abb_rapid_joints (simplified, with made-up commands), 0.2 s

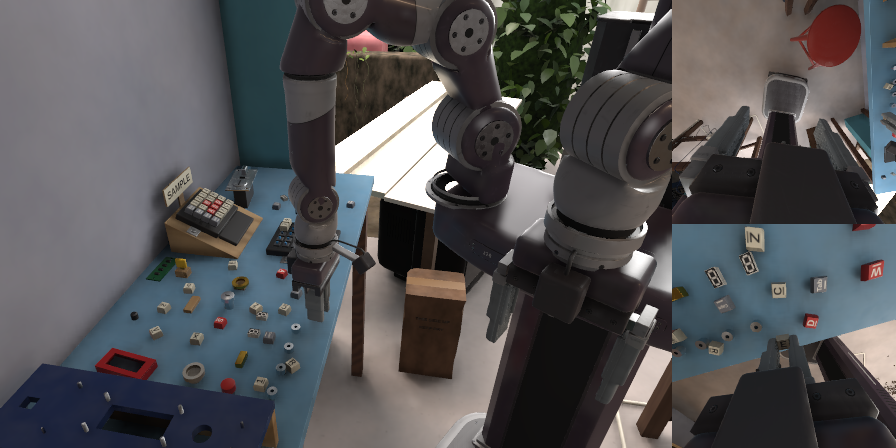R joints 31 22 40 117 -4 1 38, 279 -321 33, 0 0 -100, -91 -42 0, 17. L joints -26 5 9 121 0 45 26, 332 56 250, 0 0 -100, 0 -100 0, 94. Torso joints 734. Base. Camera 690 123 585, -61 -59 -53, -69 72 -1
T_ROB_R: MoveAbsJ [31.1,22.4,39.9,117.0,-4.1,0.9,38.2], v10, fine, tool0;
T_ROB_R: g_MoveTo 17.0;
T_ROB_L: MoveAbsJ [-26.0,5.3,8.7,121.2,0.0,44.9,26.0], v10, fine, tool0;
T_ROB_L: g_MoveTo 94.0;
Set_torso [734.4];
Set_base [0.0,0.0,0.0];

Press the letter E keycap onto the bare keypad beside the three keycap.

T_ROB_R: MoveAbsJ [40.1,29.3,21.4,129.2,-8.3,0.4,32.3], v400, fine, tool0;
T_ROB_R: g_MoveTo 12.0;
T_ROB_L: MoveAbsJ [-26.1,1.9,15.9,117.5,-0.1,44.8,26.1], v150, fine, tool0;
Set_torso [739.4];
